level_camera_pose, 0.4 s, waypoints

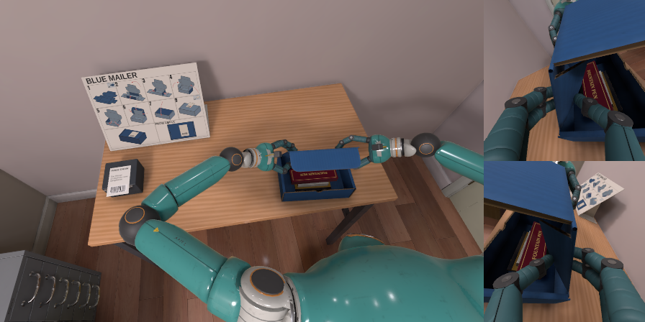R 302 748 483, -86 45 22, -4 -51 86, 22, tips 0 -25 144, 12 14 146, -12 15 146. L 134 747 473, 83 45 32, 6 51 -86, 21, tips 0 22 145, 12 -15 146, -12 -16 146. Base. Camera 880, -4 85 52, 100 5 0
R576687371414545522496449586022t500500500i500500500m500500500 L533687368583545532506551414021t500500500i500500500m500500500 B500500500

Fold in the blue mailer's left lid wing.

R580687372414548516495460592079t500473501i500529500m500528501 L529686369584548526506540409094t500539499i500468500m500470500
